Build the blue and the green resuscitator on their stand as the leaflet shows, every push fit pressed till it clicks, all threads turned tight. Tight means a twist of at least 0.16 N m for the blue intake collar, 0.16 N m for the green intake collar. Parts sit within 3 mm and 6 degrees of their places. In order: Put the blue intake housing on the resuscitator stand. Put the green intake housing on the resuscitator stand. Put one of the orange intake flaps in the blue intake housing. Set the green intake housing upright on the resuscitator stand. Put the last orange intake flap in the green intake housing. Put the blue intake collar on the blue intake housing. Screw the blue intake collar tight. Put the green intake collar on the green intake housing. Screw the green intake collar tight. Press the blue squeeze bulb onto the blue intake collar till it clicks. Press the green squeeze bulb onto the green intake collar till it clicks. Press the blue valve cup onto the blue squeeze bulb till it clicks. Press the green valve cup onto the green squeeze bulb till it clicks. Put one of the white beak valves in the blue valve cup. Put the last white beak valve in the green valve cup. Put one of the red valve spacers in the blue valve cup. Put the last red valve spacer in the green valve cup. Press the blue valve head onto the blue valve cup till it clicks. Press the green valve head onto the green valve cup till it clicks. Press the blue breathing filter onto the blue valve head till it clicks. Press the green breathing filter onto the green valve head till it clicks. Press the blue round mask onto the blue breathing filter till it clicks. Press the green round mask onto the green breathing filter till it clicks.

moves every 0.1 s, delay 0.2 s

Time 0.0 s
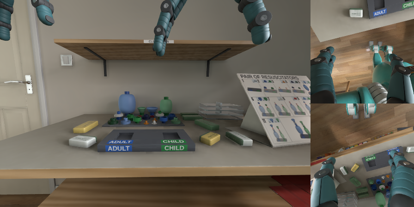C506 R525480296500600500403500526126t500425646i512574647m488574647e596435277 L444471301500600500596500473126t500575645i512426647m488426647e382448282

hold
R508504499500502500500
R521509498500504500500
R534514497500506500500
R542518495500508500500
R546520495500509500500
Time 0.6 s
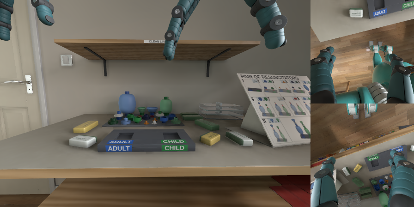C506 R531483295500600500404500529126t500425646i512574647m488574647e601436276 L444471301500600500596500473126t500575645i512426647m488426647e382448282

R546520495500509500500e538512470
R546520495500509500500e534511468
R546519495500509499500e533512466
R546520495499509499500e529511465
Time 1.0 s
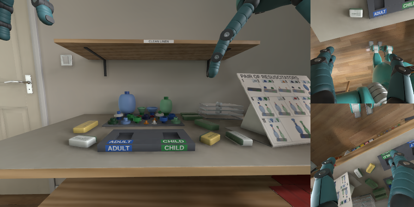C506 R551492293499600500409499542126t500425646i512574647m488574647e618442265 L444471301500600500596500473126t500575645i512426647m488426647e382448282

R546520495499509500500
R546520495500509500500
R546520496500509499500
R546520495500509499500
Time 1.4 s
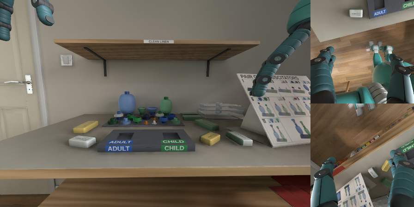C506 R572501291499600500416499555126t500425646i512574647m488574647e631447249 L444471301500600500596500473126t500575645i512426647m488426647e382448282

R546519495500509500500
R546519495500509500500
R546520496500509499500
R541518496500509499500
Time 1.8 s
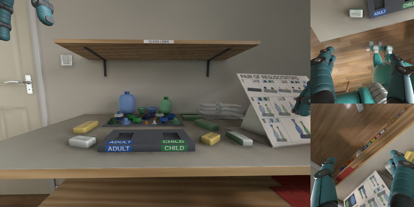C506 R592509289499600500425499566126t500425646i512574647m488574647e638452232 L444471301500600500596500473126t500575645i512426647m488426647e382448282

R533514496500507500500
R520508498500504500500
R508503500
hold
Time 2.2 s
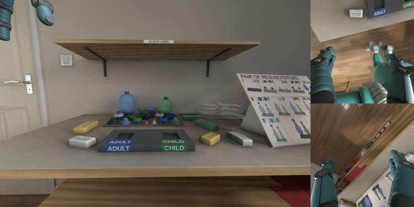C506 R609517287499600500433500574126t500425646i512574647m488574647e641453220 L444471301500600500596500473126t500575645i512426647m488426647e382448282

hold
hold
B500501498
B501505494
B502510488
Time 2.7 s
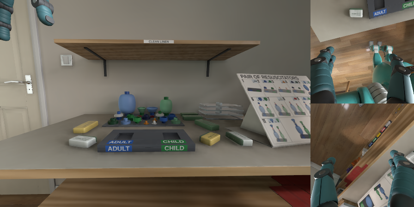C506 R610517288500600500433500574126t500425646i512574647m488574647e641453219 L444471301500600500596500473126t500575645i512426647m488426647e382448282

B503515482
B504520477
B505524472
B506527468
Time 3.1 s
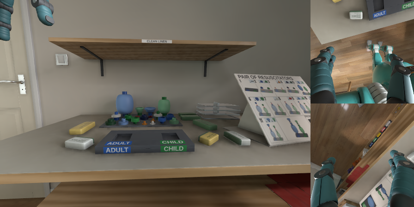C506 R610517288500600500433500574126t500425646i512574647m488574647e641453220 L444471301499600500596500473126t500575645i512426647m488426647e381448282

B507530464
B508532461
B508534458
R500500500 B508536457
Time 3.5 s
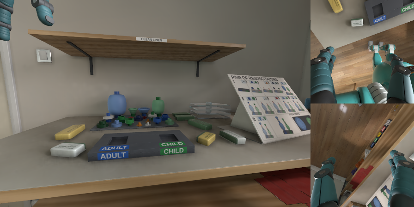C506 R610517288500600500433500574126t500425646i512574647m488574647e641453220 L444471301499600500596500473126t500575645i512426647m488426647e382448282

B508536456
B508536457
B508535458
B508533460
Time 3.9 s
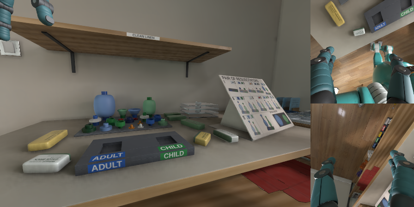C506 R610517287500600500433500574126t500425646i512574647m488574647e641453219 L444471301500600500596500473126t500575645i512426647m488426647e382448282

B508531462
B507528466
B505525470
B504521475
